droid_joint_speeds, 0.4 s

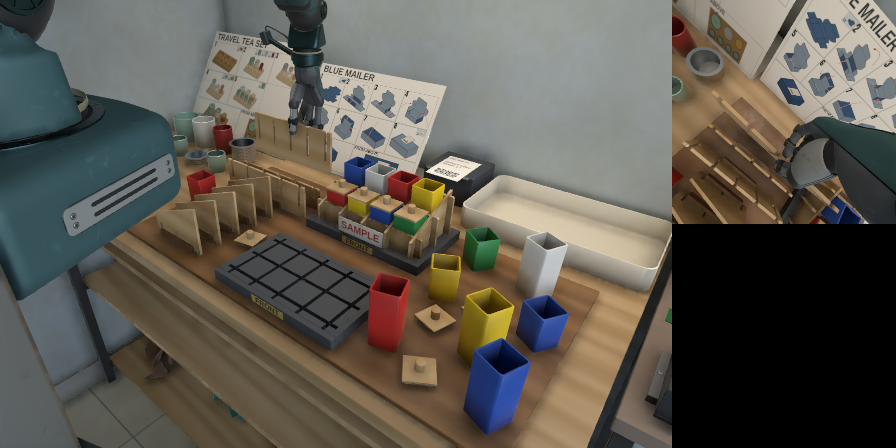R joints -3 71 53 56 22, 680 62 156, -57 19 -80, 76 -26 -60, 0, tips 18 51 120, 22 61 101, 3 64 107. Torso joints 748. Base. Camera -184 -377 498, 80 32 -51, 37 -93 0

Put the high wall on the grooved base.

[0.02, -0.20, 0.22, -0.02, -0.02, 0.99, 0.000, 0.000, 0.000, 0.000, 0.000, 0.000, 0.000, 0.000, 0.000, 0.000, 0.000, 0.000, 0.000]
